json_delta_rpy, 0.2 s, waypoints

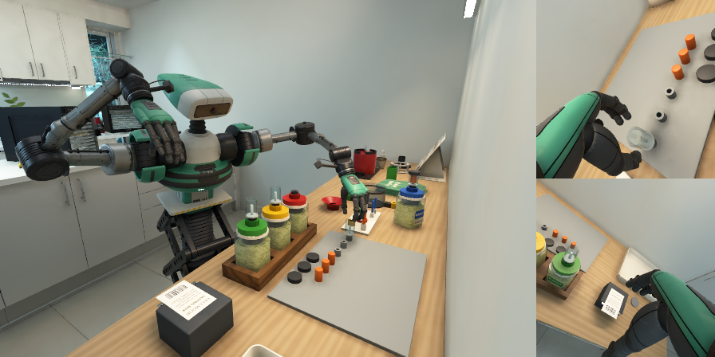R 424 -240 366, 0 -1 -100, 96 27 0, 96, tips 15 -12 123, 21 106 124, 4 106 125, -13 107 122, -28 104 102. L 586 320 109, 0 0 -100, -96 29 0, 49, tips 14 -15 124, 24 -79 125, 6 -78 125, -10 -40 66, -22 -39 60. Base. Camera 1115 -442 491, -77 58 -27, 61 79 -1

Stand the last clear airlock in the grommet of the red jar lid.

{"right": {"position": {"x": 0.4, "y": 0.7, "z": 0.3}}, "left": {"position": {"x": -0.1, "y": -0.3, "z": -18.3}, "rotation": {"roll": 0.3, "pitch": -0.2, "yaw": -0.4}, "thumb": {"thumb_x": 0.1, "thumb_y": 0.2, "thumb_z": 0.0}, "index": {"index_x": 0.0, "index_y": -0.2, "index_z": 0.0}, "middle": {"middle_x": 0.0, "middle_y": -0.1, "middle_z": 0.0}, "ring": {"ring_x": -0.1, "ring_y": 0.1, "ring_z": -0.5}, "little": {"little_x": 0.6, "little_y": -0.1, "little_z": -0.8}}, "base": {"forward": -0.3, "left": 0.3, "turn_left": 0.0}}
